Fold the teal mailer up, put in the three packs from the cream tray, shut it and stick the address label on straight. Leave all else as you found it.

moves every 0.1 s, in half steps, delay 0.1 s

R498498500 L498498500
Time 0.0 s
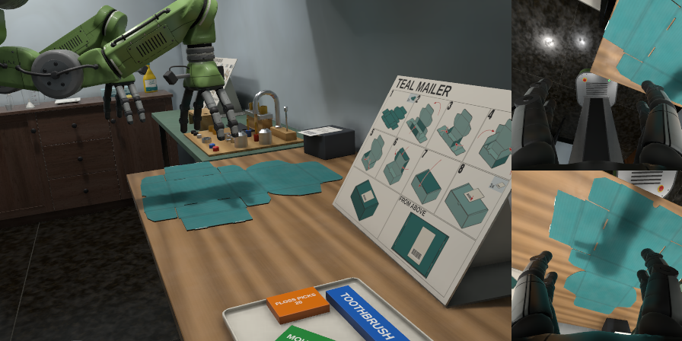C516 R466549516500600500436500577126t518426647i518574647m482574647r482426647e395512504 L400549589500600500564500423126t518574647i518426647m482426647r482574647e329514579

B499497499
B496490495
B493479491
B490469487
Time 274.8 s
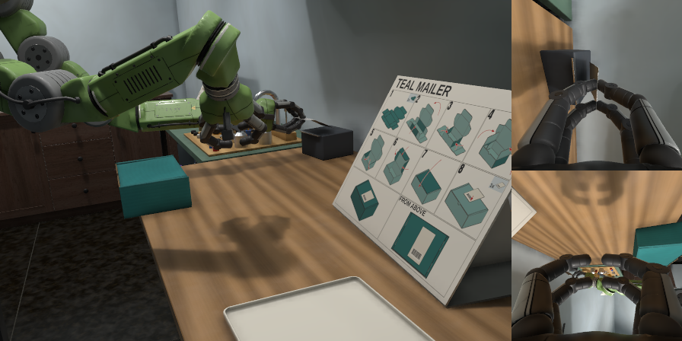C516 R484548482507573568400509500013t519486630i518514630m482514630r482486630e406520457 L523560599588521543519402509000t518505645i518495646m482495645r482505645e392537562

Rt500496500i500504500m500504500r500496500 L479482483500504498500
Rt500490500i500510500m500510500r500490500 L460466466500506496500
Rt500485500i500515500m500515500r500485500 L452458461502506496500
Rt500487501i500513500m500513500r500487500 L454458463502506496500
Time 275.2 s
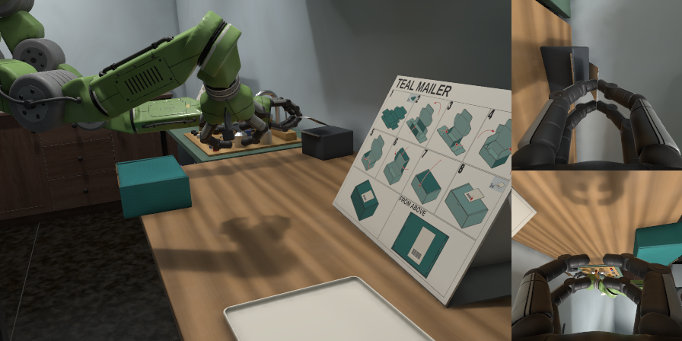C516 R484548482506573568400509500025t519479630i518520630m482520630r482480630e406520457 L518556594590520540518402508000t518505645i518495646m482495645r482505645e383540560

L456460461502506498500t500476485i500536474m500532479r500467478
Rt500497501i500504500 L458462464502506498500
L475476479
Rt500500499 L492492494
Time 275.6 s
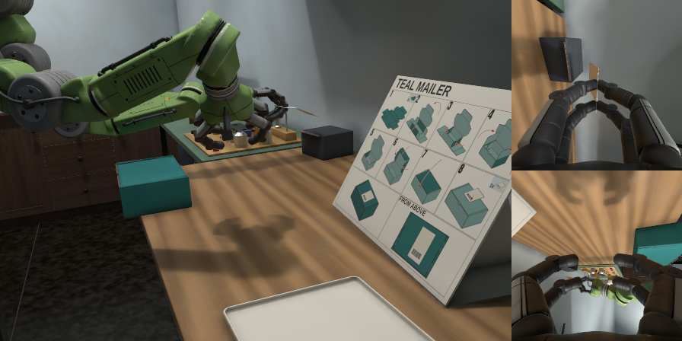C516 R483548482506573568400509500045t519469631i518530630m482530630r482470631e406520457 L509549586591518537517402507000t518505645i518495646m482495645r482505645e375543558

L498498500500500498500
hold
hold
hold
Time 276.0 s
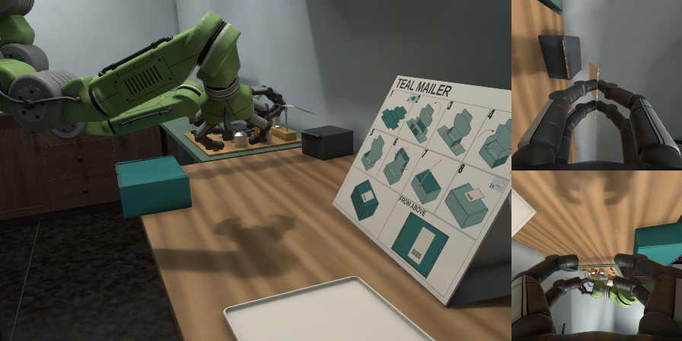C516 R484548482506573568400509500046t519469630i518531630m482531630r482469630e406520457 L509548585592517536516402506000t518505645i518495646m482495645r482505645e374543558

hold
R500498500
L498498502
R500500502
hold
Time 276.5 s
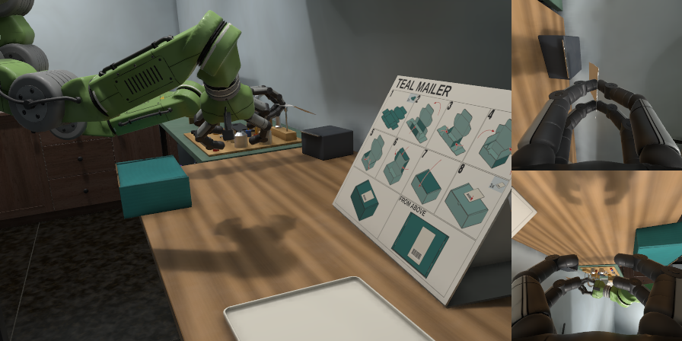C516 R484548482506573568400509500046t519469630i518531630m482531630r482469630e407520457 L508548585592517536516401506000t518505645i518495646m482495645r482505645e374543558

hold
hold
B497500501
B488501505
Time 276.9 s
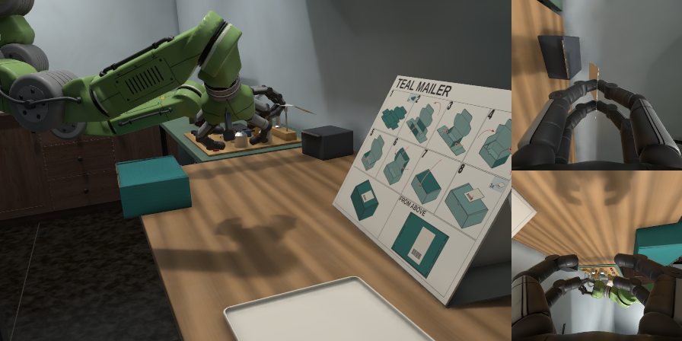C516 R484548482506573568400509500046t519469630i518531630m482531630r482469630e406520457 L508548585592517536516402506000t518505645i518495646m482495645r482505645e374543558

B476502511
B464502517
B454503521
B445503524
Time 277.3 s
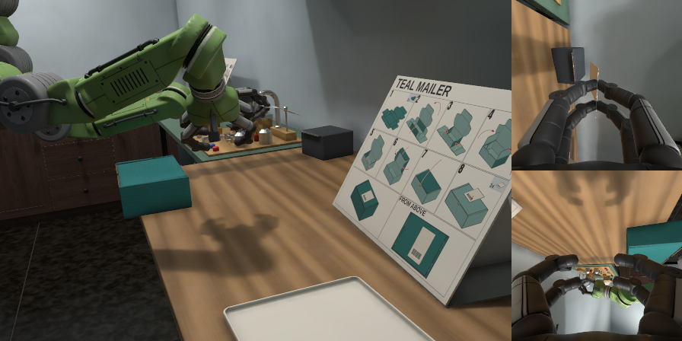C516 R474548484504573569400509496046t519469630i518531630m482531630r482469630e399520456 L494548588590518540516402507000t518505645i518495646m482495645r482505645e363543556

B440503527
B438503528
B438503528
B440503527
